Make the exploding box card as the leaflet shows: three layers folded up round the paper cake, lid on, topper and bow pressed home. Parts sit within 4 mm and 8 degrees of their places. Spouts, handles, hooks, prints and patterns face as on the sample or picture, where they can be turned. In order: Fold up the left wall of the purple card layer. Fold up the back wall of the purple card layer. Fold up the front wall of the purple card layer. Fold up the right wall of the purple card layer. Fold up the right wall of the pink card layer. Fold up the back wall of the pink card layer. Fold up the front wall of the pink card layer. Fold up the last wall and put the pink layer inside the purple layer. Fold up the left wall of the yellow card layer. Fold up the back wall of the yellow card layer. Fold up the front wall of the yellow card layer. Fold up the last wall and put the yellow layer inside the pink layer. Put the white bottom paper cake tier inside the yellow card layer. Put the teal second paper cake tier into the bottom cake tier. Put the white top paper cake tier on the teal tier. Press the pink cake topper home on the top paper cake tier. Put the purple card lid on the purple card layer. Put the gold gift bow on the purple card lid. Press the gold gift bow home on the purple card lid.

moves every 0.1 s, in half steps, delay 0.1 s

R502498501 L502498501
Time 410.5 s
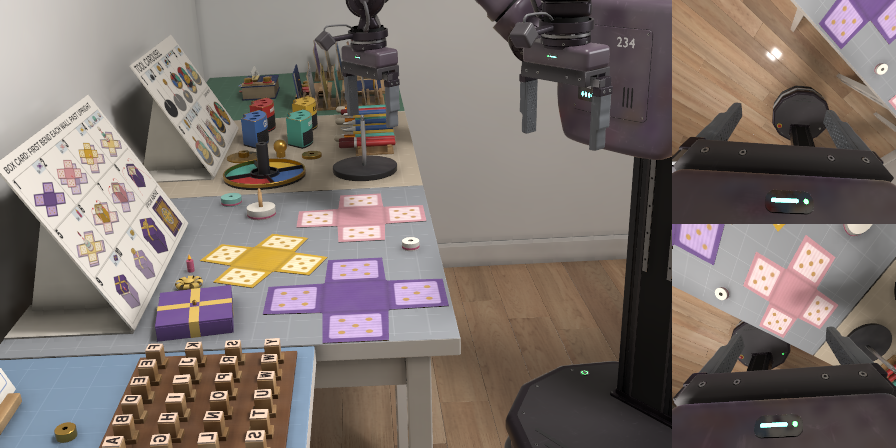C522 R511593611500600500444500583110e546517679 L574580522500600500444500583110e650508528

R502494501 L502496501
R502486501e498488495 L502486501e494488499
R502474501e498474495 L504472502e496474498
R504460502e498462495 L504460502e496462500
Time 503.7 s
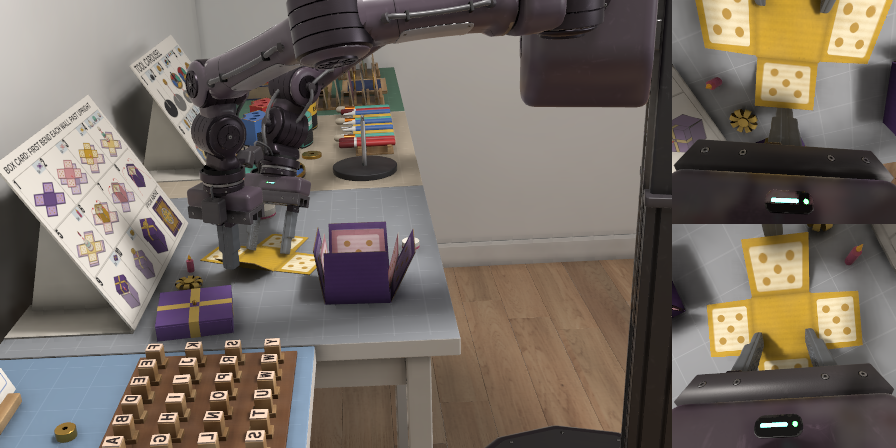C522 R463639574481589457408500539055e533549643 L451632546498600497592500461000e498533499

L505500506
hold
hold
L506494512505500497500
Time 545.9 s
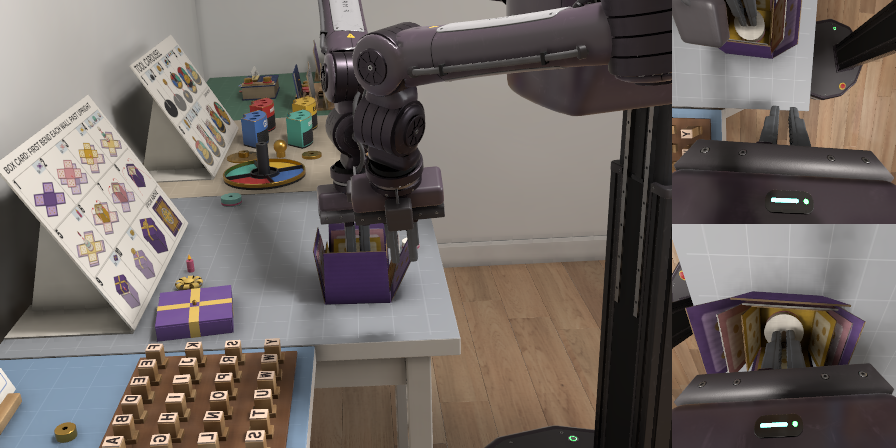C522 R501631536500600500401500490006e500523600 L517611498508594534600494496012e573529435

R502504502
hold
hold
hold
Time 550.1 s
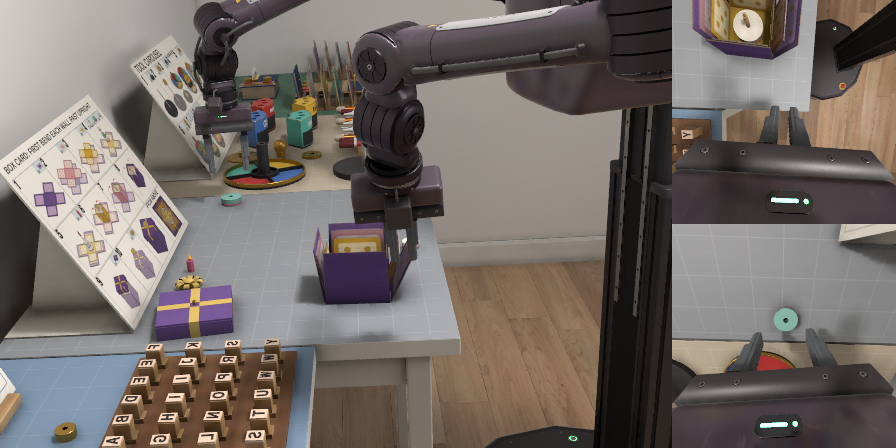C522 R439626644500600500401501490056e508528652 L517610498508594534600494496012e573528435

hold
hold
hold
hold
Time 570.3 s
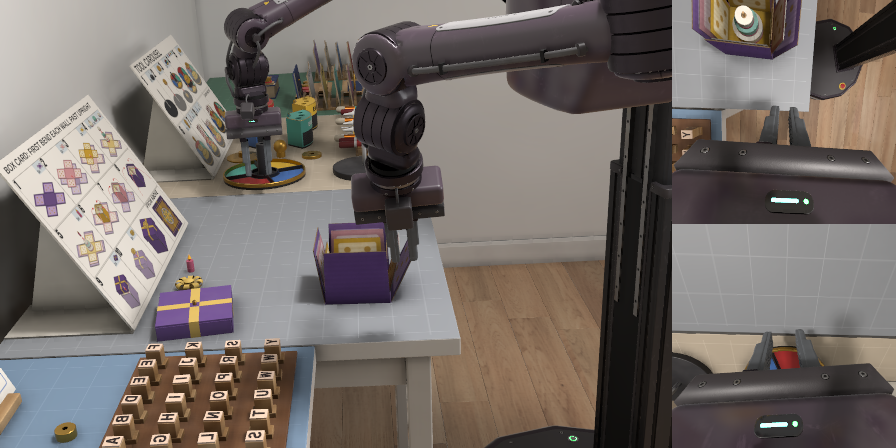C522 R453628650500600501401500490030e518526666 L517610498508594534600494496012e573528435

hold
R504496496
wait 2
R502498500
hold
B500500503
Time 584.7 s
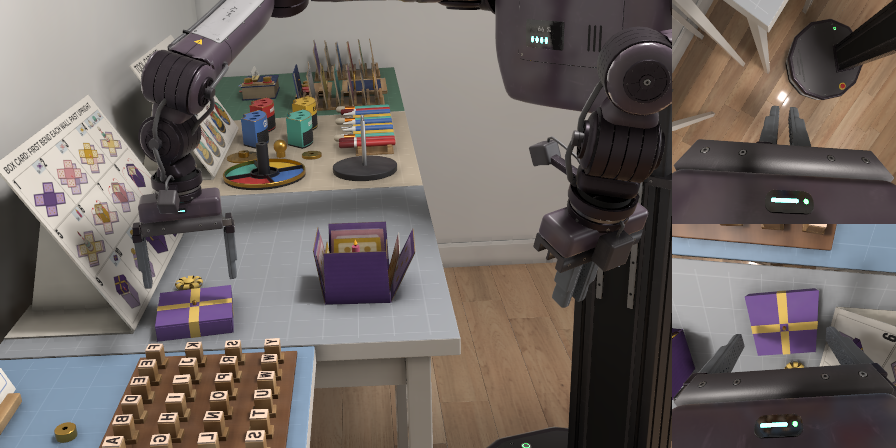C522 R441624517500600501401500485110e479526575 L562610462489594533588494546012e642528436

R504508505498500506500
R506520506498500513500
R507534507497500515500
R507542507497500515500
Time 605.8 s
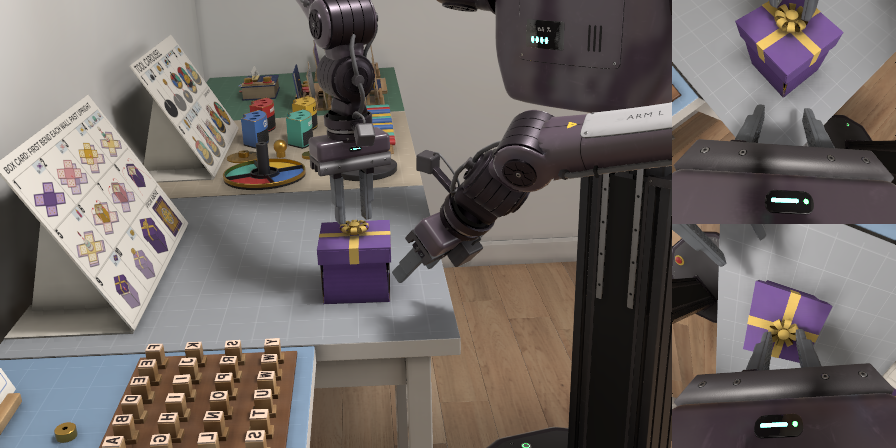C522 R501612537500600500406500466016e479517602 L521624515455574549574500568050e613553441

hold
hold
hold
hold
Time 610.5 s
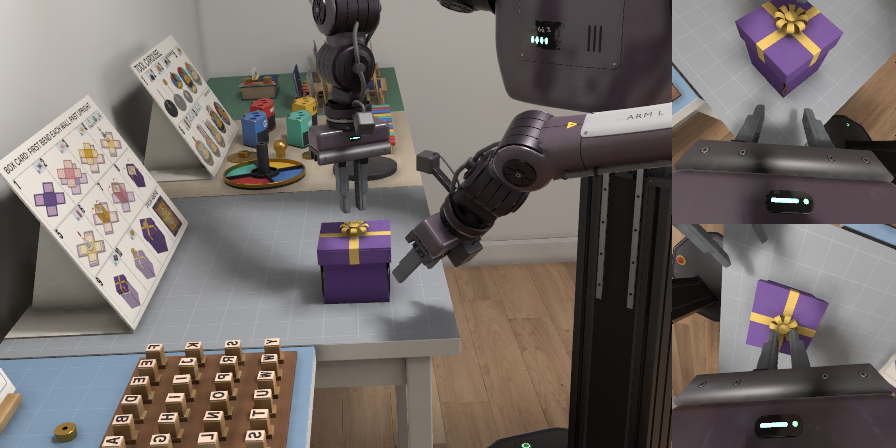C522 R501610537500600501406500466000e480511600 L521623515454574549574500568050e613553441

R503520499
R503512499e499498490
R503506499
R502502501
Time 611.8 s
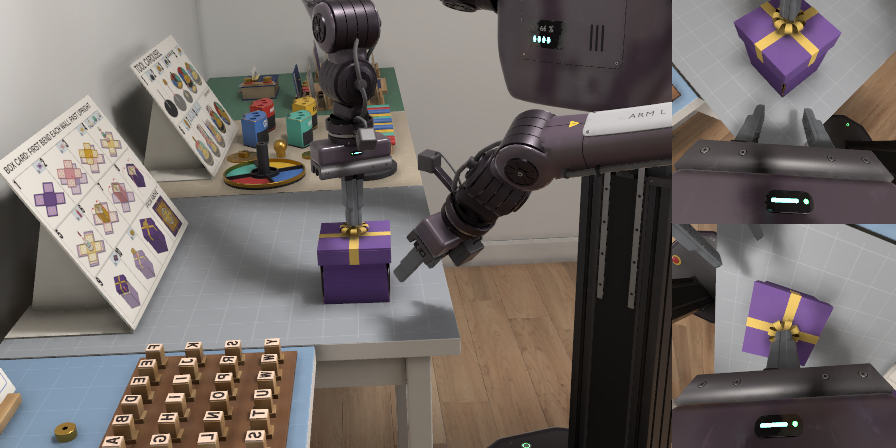C522 R501613537499600500406499466000e479512599 L521623515454574549574500568050e613553441

hold
hold
R502526504
R502520504
R502512504
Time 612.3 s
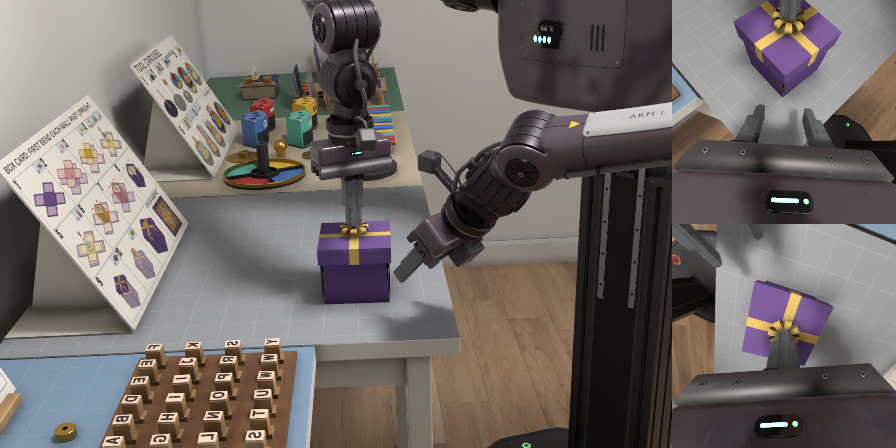C522 R501613537499600501406499466000e479513599 L521624515454574549574500568050e613553441

R502502504
R503496502
R502492501500500500540
R503492502500500500540
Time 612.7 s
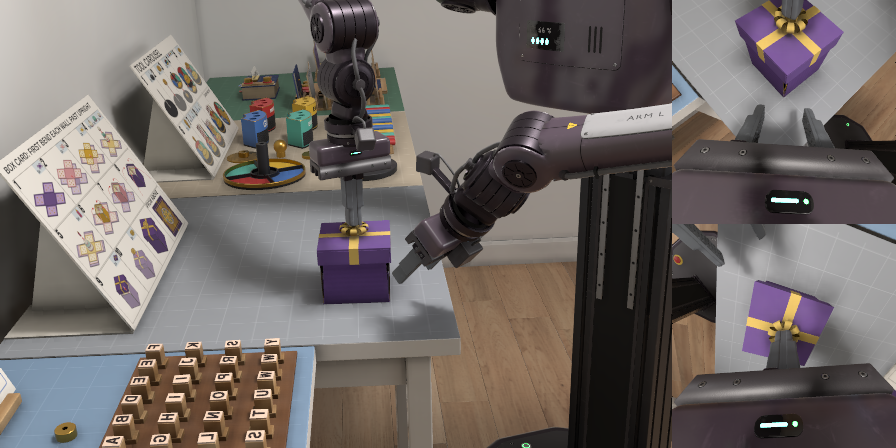C522 R501613536500600501406500466000e479513599 L521624515455574549574500568050e613553441

R503494502500500500540
R503498502500500500540
R502500501500500500540
R503500499500500500533
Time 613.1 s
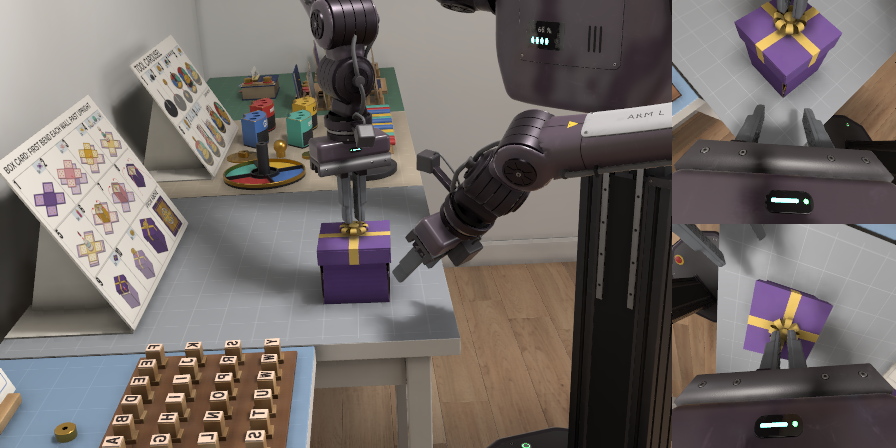C522 R501612537500600501406500466023e479513600 L521623515454574549574500568050e613553441

hold
hold
R502500501
R502508501
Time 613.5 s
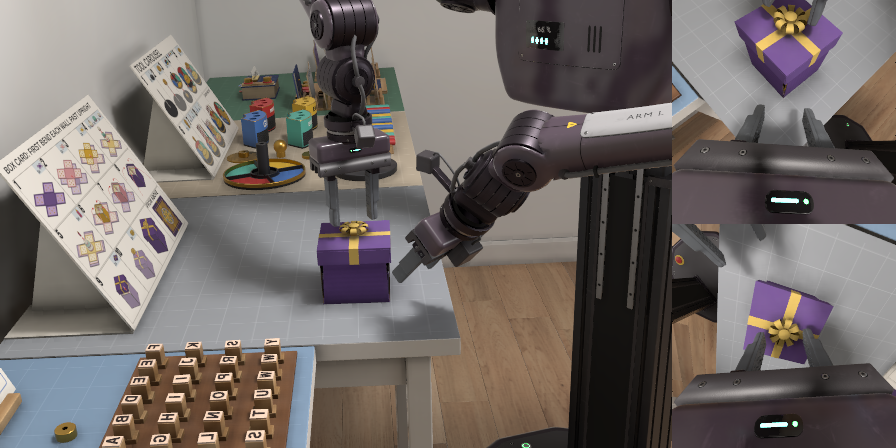C522 R501612537500600501406500466049e479513600 L521623515454574549574500568050e613553441

R502516501
R502520501
R502520501
hold
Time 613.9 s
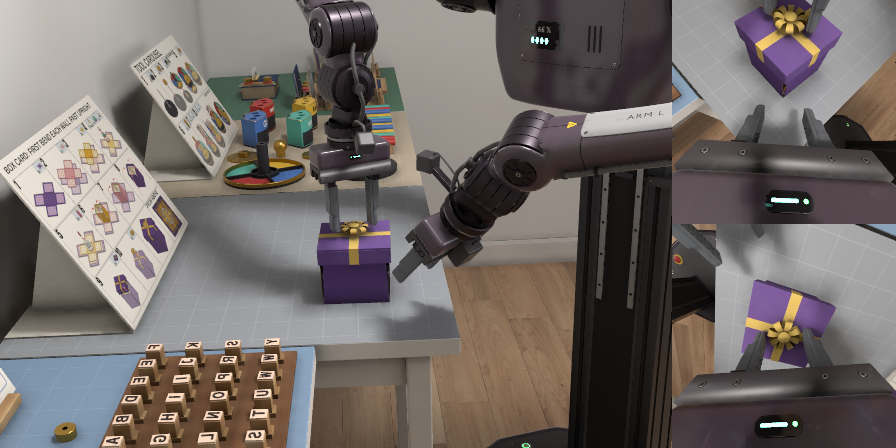C522 R501616537500600501406500466049e479515599 L521623515455574549574500568050e613553441

R503502499
hold
hold
R502498501500500500497
R503498502500500500496
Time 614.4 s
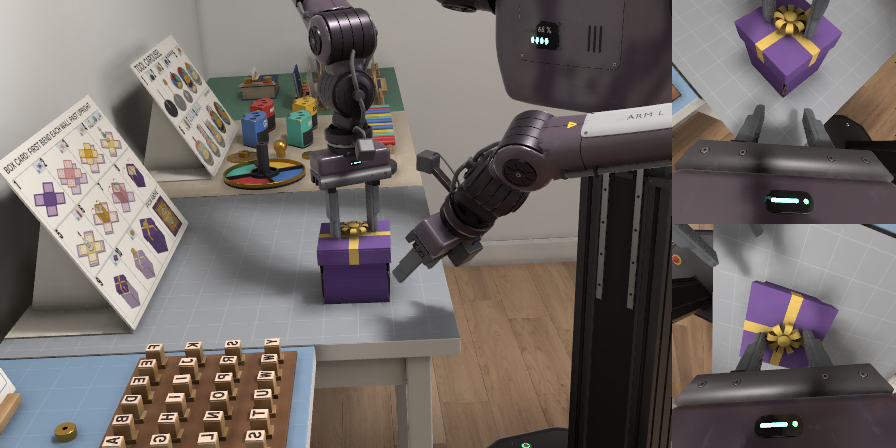C522 R501617537500600501406500466049e479515598 L521623515454574549574500568050e613553441

hold
R502500501
R502500501499500502497
hold
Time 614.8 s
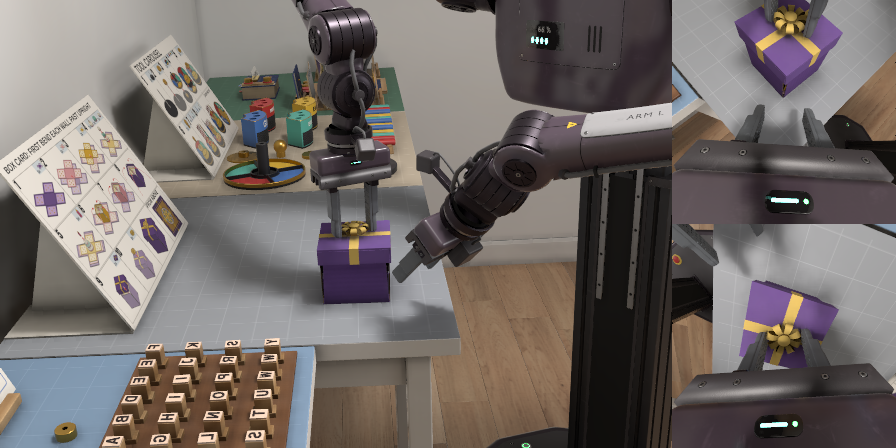C522 R501617537500600501406500466044e479515599 L521623515454574549574500568050e613553441

hold
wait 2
R503496499
R503494499
R503492499
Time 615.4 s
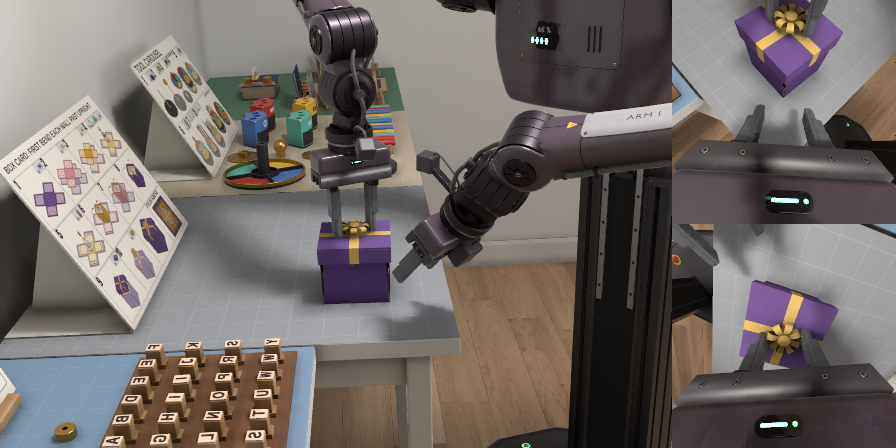C522 R501616537500600500406500466043e479515599 L521624515455574549574500568050e613553441

hold
R502496501
hold
hold
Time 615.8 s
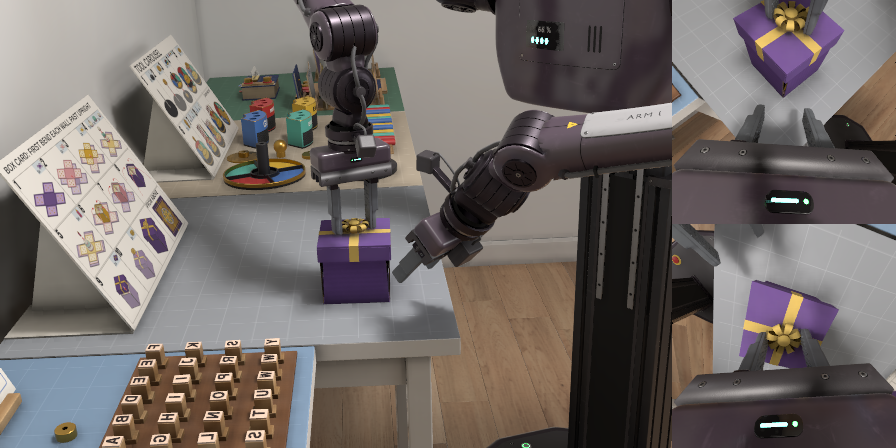C522 R501616537499600500406500466043e479514599 L521624515455574549574500568050e613553441

hold
R503502499
R503504499
R502506501
R502506501500500500511
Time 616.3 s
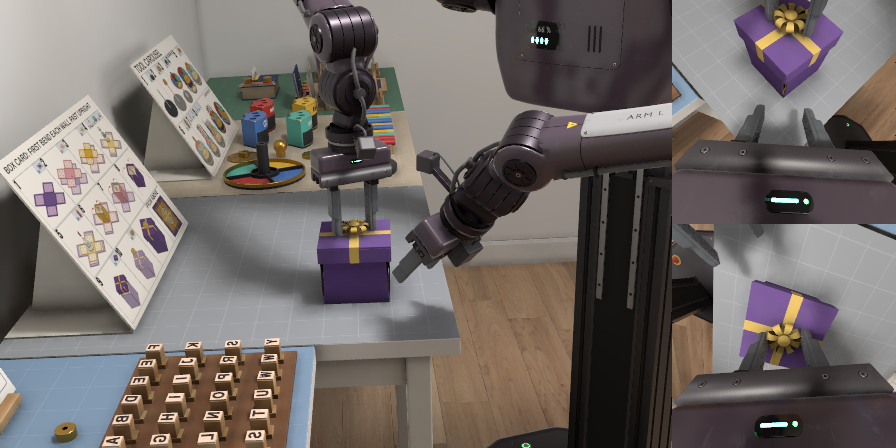C522 R501617537500600500406500466043e479515599 L521624515454574549574500568050e613553441

hold
hold
hold
hold
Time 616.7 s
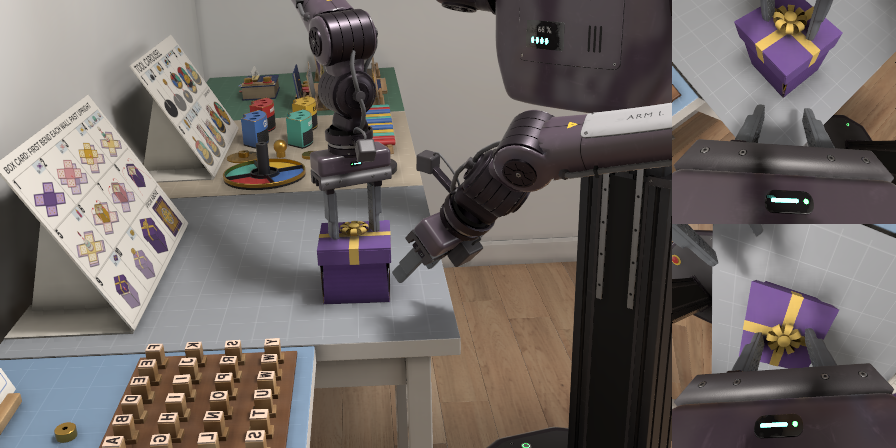C522 R501617537500600500406500466054e479515599 L521624515455574549574500568050e613553441

hold
R502486501
R502470501500500500511e506482499
R503452499
R503438499
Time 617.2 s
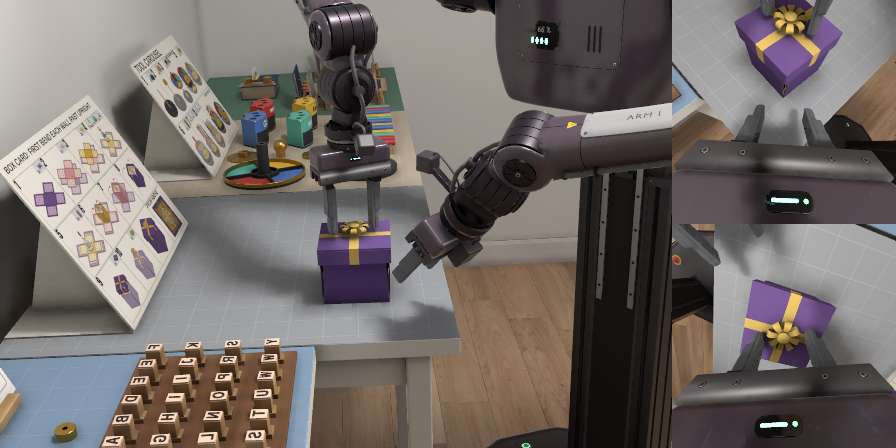C522 R501613537500600501406500466054e479512600 L521623515455574549574500568050e613553441

R504428501
R504426501
R502436501e512470508
R502452501e512468503
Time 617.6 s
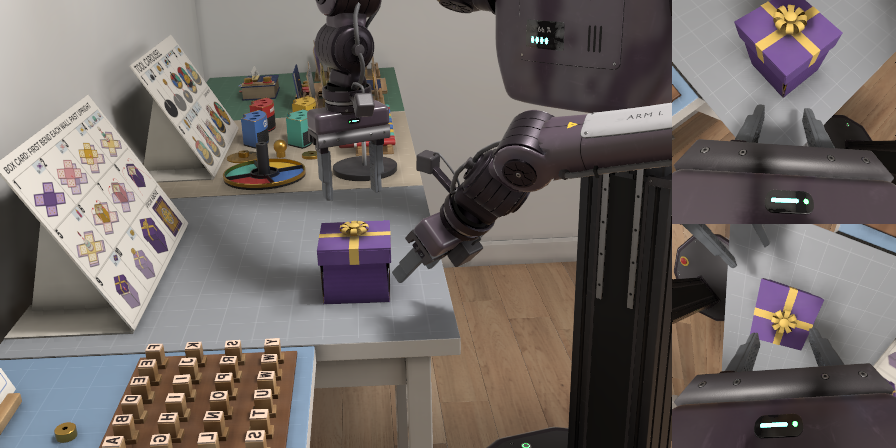C522 R501598537500600500406500466065e482506604 L521624515454574549574500568050e613553441

R503474499
R503492499
hold
hold
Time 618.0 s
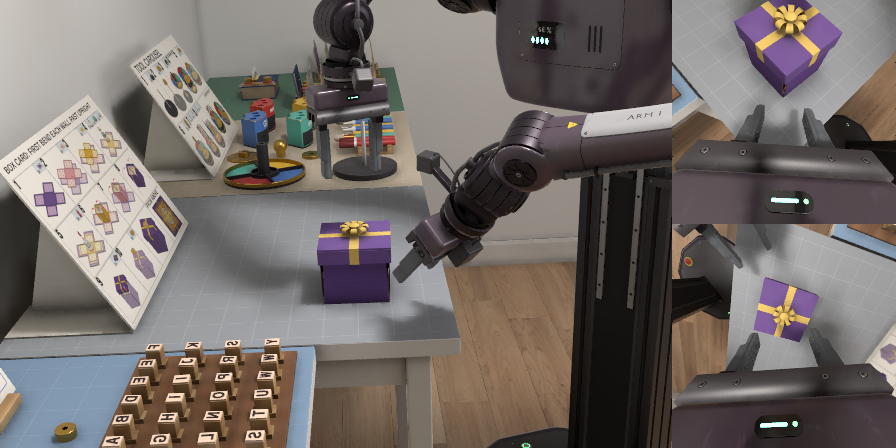C522 R501593537500600500406500466065e483504605 L521624515455574549574500568050e613553441

hold
hold
hold
hold
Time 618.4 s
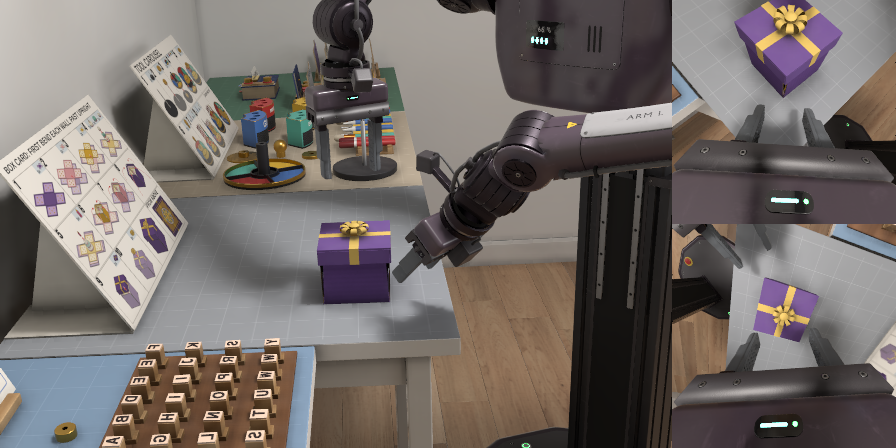C522 R501593537500600500406500466065e483504605 L521624515454574549574500568050e613553441

hold
hold
hold
hold
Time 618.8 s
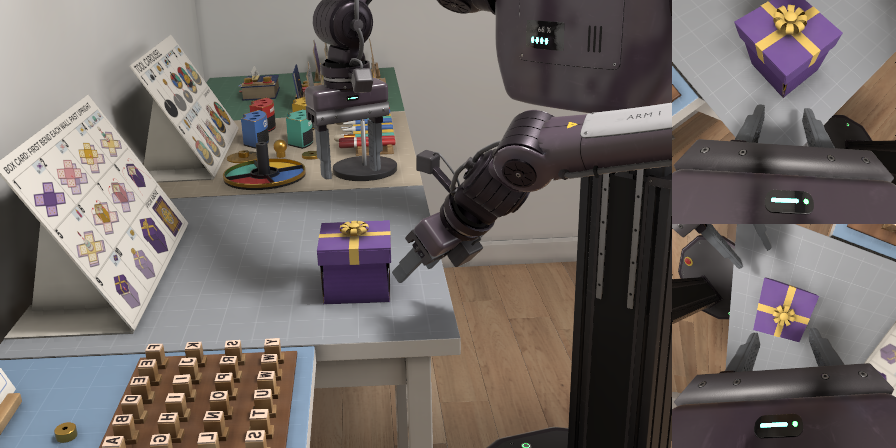C522 R501593537500600500406500466065e483504605 L521624515455574549574500568050e613553441

done
